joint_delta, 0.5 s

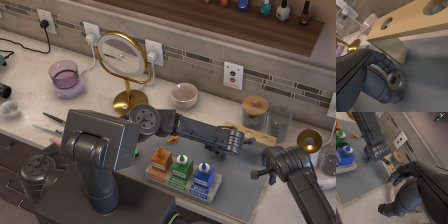R joints 141 90 -124 136 91 -67 18, 393 -272 1134, 0 1 -100, 87 50 1, 46, tips 12 10 104, 20 68 105, 5 69 106, -8 34 55, -18 33 50. L joints 85 -17 -125 50 76 -81 125, 568 -57 887, 0 1 -100, -63 -77 0, 44, tips 13 -12 104, 20 -69 105, 5 -68 105, -9 -33 55, -18 -33 50. Torso joints 776. Base. Camera -331 -415 2192, 57 34 -75, 46 -89 -6

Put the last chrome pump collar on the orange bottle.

R500500500500500500500499t500500500i501500500m500500500r500500500l500500500 L500500500500499500501491t500497500i500506500m500504500r500500500l500500501 B500500500
